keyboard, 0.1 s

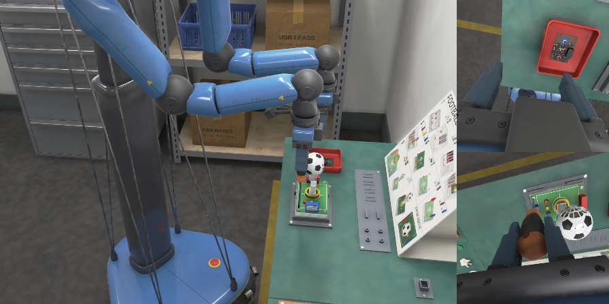R 165 837 1073, 0 100 0, 19 0 98, 33. L 267 929 1392, 0 100 0, -15 0 -99, 84. Base. Camera 1045, -2 60 80, 100 3 0

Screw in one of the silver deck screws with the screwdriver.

R> q13 x33
